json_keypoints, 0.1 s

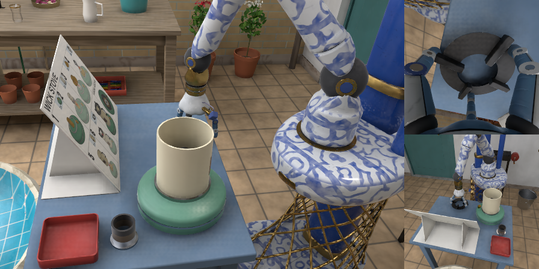R 288 -305 742, 0 0 -100, 89 -46 0, 132, tips 0 -70 148, 68 37 146, -66 36 147. Base. Camera 849 486 1424, -49 -65 -58, -83 56 7
{"arm": {"points": [288.2, -305.1, 861.9, 220.5, -270.2, 741.8, 356.2, -339.7, 741.9], "thumb": [0.0, -70.1, 148.4], "index": [67.7, 37.4, 146.1], "middle": [-66.0, 36.3, 146.7]}, "base": [0.0, 0.0, 0.000]}

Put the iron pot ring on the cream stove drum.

{"arm": {"points": [287.9, -296.7, 897.6, 226.1, -265.7, 777.9, 348.5, -328.4, 777.4], "thumb": [0.0, -44.6, 150.1], "index": [24.4, 14.9, 147.0], "middle": [-24.4, 14.9, 146.8]}, "base": [0.1, 0.1, 0.000]}
